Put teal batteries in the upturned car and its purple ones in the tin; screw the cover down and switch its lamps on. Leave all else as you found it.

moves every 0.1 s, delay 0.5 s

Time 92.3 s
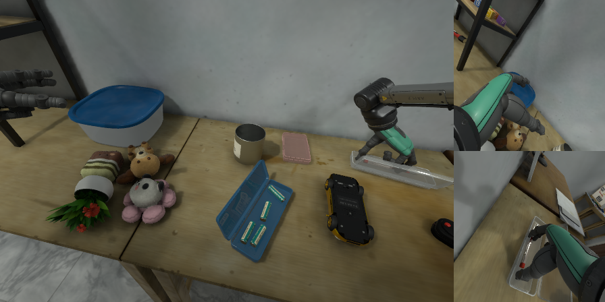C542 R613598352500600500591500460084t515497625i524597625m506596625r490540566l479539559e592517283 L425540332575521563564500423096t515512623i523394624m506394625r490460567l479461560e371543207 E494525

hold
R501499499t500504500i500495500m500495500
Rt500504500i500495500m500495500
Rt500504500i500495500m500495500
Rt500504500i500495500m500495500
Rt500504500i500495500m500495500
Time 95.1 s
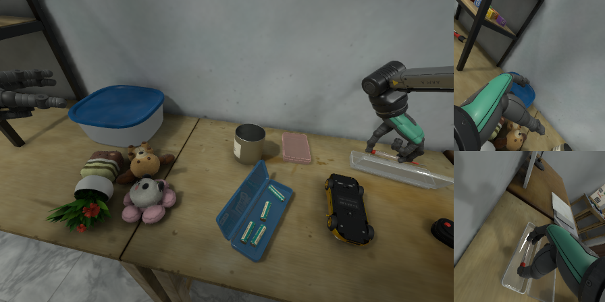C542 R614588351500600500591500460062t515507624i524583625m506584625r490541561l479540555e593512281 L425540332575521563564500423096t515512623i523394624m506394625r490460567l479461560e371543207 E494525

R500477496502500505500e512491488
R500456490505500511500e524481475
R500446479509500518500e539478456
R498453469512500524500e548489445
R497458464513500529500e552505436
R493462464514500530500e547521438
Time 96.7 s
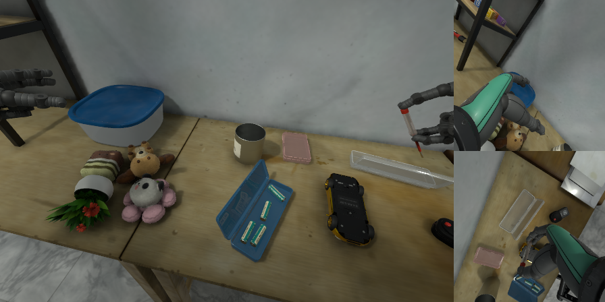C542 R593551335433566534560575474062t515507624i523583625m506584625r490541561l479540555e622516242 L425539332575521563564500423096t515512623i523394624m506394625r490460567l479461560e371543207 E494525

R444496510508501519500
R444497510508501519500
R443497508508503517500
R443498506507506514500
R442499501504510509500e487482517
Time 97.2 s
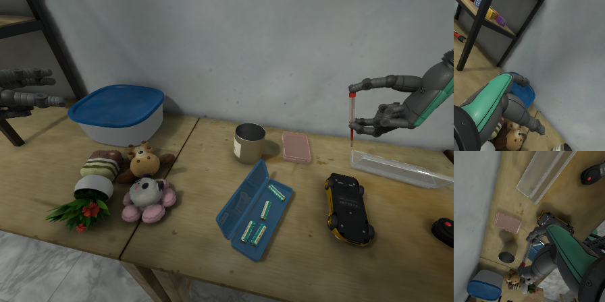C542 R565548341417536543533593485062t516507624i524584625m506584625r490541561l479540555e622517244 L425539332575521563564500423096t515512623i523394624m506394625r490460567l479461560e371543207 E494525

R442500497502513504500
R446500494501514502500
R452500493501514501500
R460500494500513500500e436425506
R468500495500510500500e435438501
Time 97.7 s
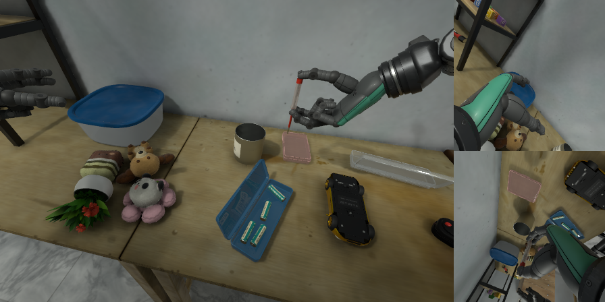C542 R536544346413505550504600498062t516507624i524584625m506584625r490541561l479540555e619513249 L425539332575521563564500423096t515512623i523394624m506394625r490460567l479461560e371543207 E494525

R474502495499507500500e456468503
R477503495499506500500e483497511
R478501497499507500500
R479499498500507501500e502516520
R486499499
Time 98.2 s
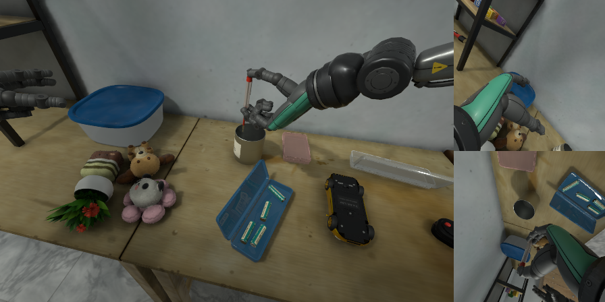C542 R512544345426500568500600501062t516507624i524584625m506584625r490541561l479540555e599486257 L425540332575521563564500423096t515512623i523394624m506394625r490460567l479461560e371543207 E494525

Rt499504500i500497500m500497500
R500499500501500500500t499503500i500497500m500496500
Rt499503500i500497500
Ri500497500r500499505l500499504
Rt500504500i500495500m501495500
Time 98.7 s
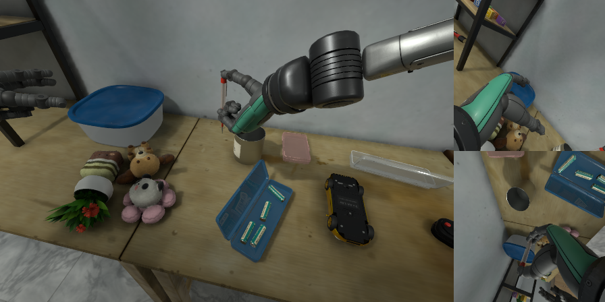C542 R499545344435501576500600499061t516508624i524583625m506584625r490541561l479540555e588482262 L425539332575521563564500423096t515512623i523394624m506394625r490460567l479461560e371543207 E494525

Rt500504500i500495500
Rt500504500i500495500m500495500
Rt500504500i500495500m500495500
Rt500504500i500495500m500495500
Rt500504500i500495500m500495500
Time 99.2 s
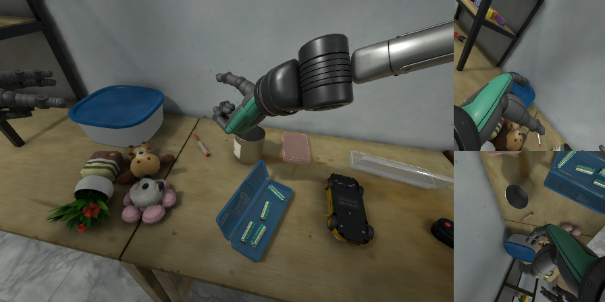C542 R498545344436500577500600500050t515513624i524578625m506579625r491540562l479540556e589483264 L425540332575521563564500423096t515512623i523394624m506394625r490460567l479461560e371543207 E494525

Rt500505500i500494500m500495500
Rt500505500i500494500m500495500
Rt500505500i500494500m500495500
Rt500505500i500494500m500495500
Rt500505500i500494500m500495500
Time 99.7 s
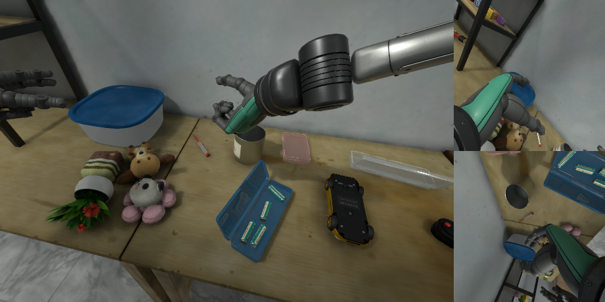C542 R498545344436500577500600500036t515519624i524570626m507571625r490540566l478539559e589483264 L425540332575521563564500423096t515512623i523394624m506394625r490460567l479461560e371543207 E494525

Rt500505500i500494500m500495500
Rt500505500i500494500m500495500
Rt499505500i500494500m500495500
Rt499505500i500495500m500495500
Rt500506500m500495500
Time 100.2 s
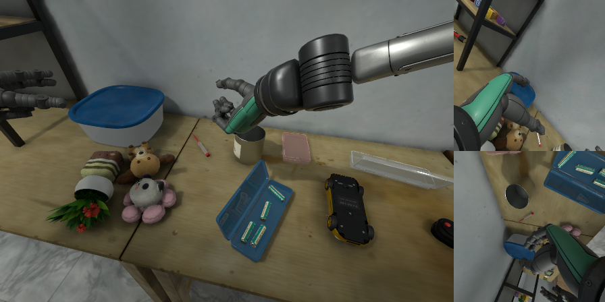C542 R498545344436500577500600500020t515527625i524561626m506563625r490540566l478539559e589483264 L425540332575521563564500423096t515512623i523394624m506394625r490460567l479461560e371543207 E494525

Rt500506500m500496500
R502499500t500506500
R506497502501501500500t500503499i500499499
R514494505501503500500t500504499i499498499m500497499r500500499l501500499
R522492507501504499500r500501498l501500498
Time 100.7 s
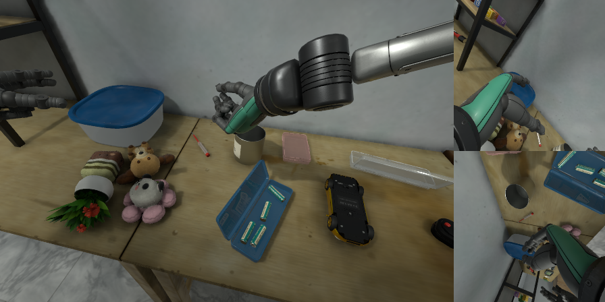C542 R498545344436500577500600500004t515534625i524552626m506555626r490540566l478539559e589483264 L425540332575521563564500423096t515512623i523394624m506394625r490460567l479461560e371543207 E494525

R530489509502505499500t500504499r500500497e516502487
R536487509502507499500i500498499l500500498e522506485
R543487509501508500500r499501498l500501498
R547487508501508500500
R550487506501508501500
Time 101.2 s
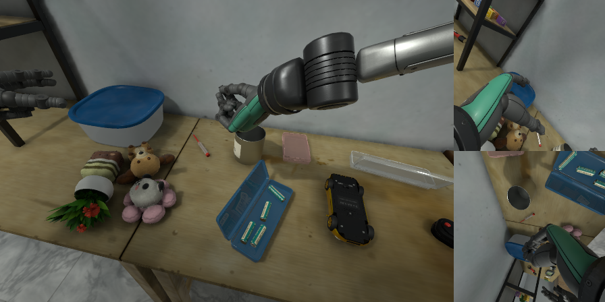C542 R501544345437499578500600501000t515540624i524550625m507551626r491540566l479539559e591484263 L425540332575521563564500423096t515512623i523394624m506394625r490460567l479461560e371543207 E494525

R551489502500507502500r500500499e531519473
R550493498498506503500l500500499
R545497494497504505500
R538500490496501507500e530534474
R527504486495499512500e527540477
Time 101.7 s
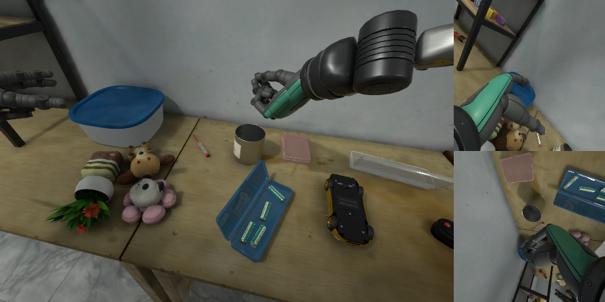C542 R520538349446498584501600503000t515541625i524550625m507550626r490541562l479540556e601486254 L425540332575521563564500423096t515512623i523394624m506394625r490460567l479461560e371543207 E494525

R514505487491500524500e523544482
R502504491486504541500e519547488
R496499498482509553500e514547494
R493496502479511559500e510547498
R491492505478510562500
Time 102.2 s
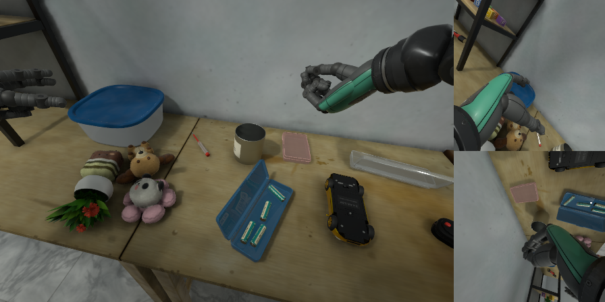C542 R544535347453497588494600500000t515541624i524550625m507550626r490541561l478540555e617499240 L425540332575521563564500423096t515512623i523394624m506394625r490460567l479461560e371543207 E494525

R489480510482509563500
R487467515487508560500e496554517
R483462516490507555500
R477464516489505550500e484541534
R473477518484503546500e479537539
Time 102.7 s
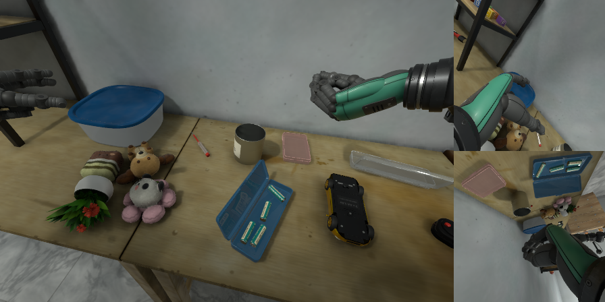C542 R546536344467490594430569483000t515541624i524550625m507550626r490541561l478540555e625522234 L425539332575521563564500423096t515512623i523394624m506394625r490460567l479461560e371543207 E494525

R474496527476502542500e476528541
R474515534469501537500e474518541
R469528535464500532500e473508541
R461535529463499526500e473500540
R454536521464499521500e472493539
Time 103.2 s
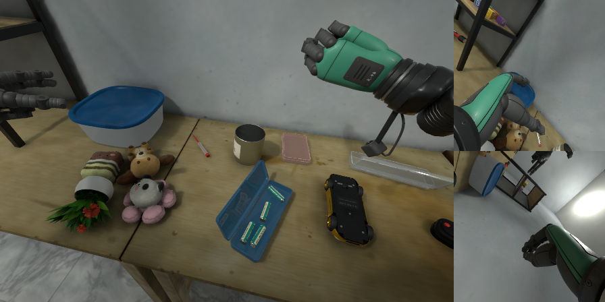C542 R540522351490492599404473488000t515541624i524550625m507550626r490541561l478540555e623545244 L425540332575521563564500423096t515512623i523394624m506394625r490460567l479461560e371543207 E494525

R451537513465499515500e472488536
R452535506467500510500e472483533
R455533499469500505500e473479529
R460531495472501502500e474477525
R466528492474502499500e475476522
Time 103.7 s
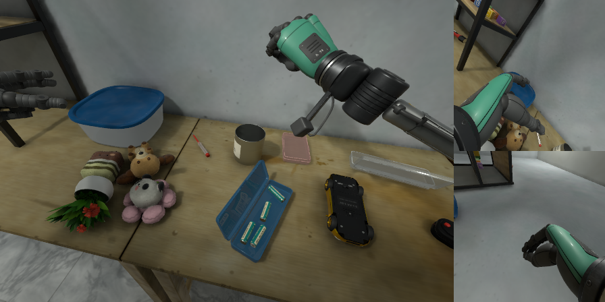C542 R524531366484537591439424520000t515541624i524550625m507550626r490541561l478540555e610553265 L425540332575521563564500423096t515512623i523394624m506394625r490460567l479461560e371543207 E494525

R473525490477502497500e477476518
R479521490480503496500e480477515
R484517490484503495500e482478512
R489515491487503495500e484481509
R493511492489503495500e487483506
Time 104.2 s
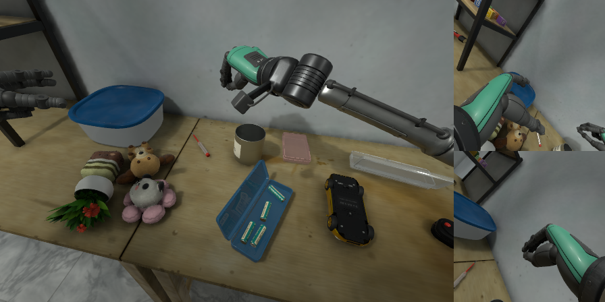C542 R500551368474577559451437561000t515541624i524550625m507550626r490541561l478540555e596545281 L425540332575521563564500423096t515512623i523394624m506394625r490460567l479461560e371543207 E494525

R495507494491503496500e488486505
R497506495494502497500e491490504
R498503497497501498500
R500501499499501499500
hold
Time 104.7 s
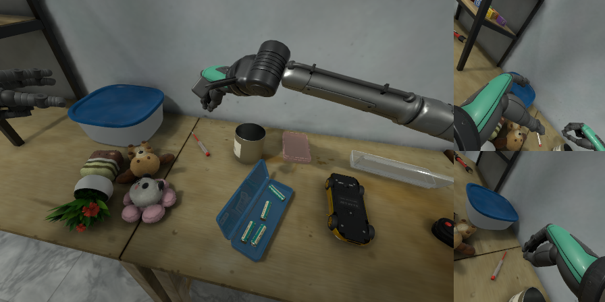C542 R490562362482593531451464579000t515541624i524550625m507550626r490541561l478540555e587533288 L425539332575521563564500423096t515512623i523394624m506394625r490460567l479461560e371543207 E494525

hold
hold
R499504501498500499500t500502499i499500500m499500499
R498508502497500498500t500489502i503513503m501514502r500500501l501500501
R497510503497500498500t500468502i502532503m501531503r500500502l500500502
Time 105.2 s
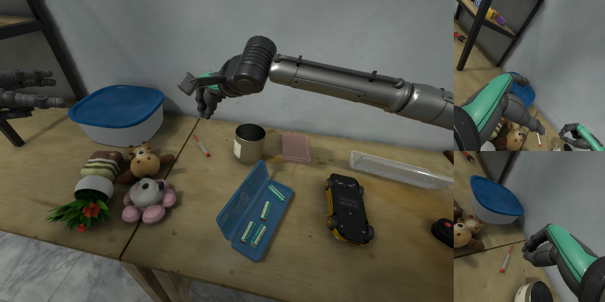C542 R489565360487596523453474584000t515541624i524550625m507550626r490541561l478540555e583529289 L425540332575521563564500423096t515512623i523394624m506394625r490460567l479461560e371543207 E494525

R498510504497500498500t500459500i501536501m500540500r500501503l500500503
R498510503497500498500t500469498i499529498r500500502l500500502
R498510503497500498500i498517497m499516497r500500502l500500502
R498510503497500499500
R498510504497500499500r500500502
R498510504497500498500r500499501l501499501
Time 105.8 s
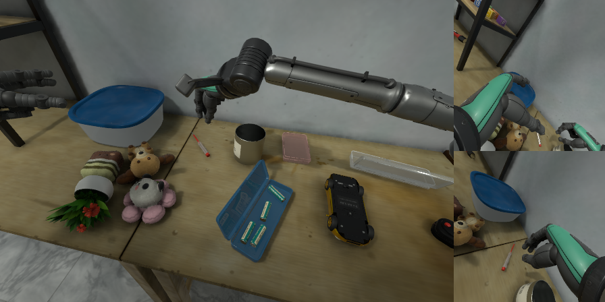C542 R488568360489597520453477585022t515528626i526565628m507565628r490541562l479540556e581530290 L425540332575521563564500423096t515512623i523394624m506394625r490460567l479461560e371543207 E494525

R498510504497500498500
R498510503497500498500
R498510503497500498500
R498510503497500498500e492499502
R497510503497500498500
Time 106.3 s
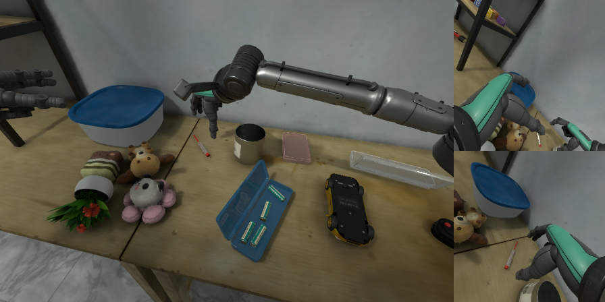C542 R487573362492599514452484586084t515497625i524596626m506596625r490541565l478540559e578531292 L425540332575521563564500423096t515512623i523394624m506394625r490460567l479461560e371543207 E494525

R498510504497500498500
R498510504496500498500
R498510504497500498500
R498510503497500499500
R498511503497500499500
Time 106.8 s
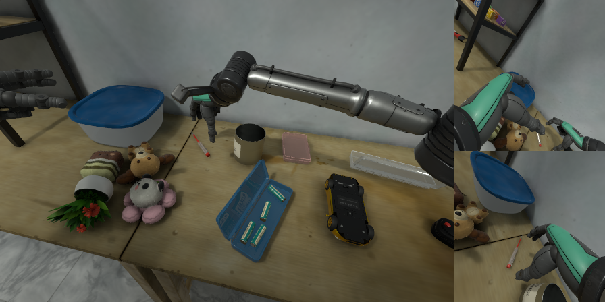C542 R486579364495600508451490587084t515497624i524596625m506596625r490540566l479539560e573532293 L425540332575521563564500423096t515512623i523394624m506394625r490460567l479461560e371543207 E494525

R498509503497500498500
R498506502
hold
hold
hold
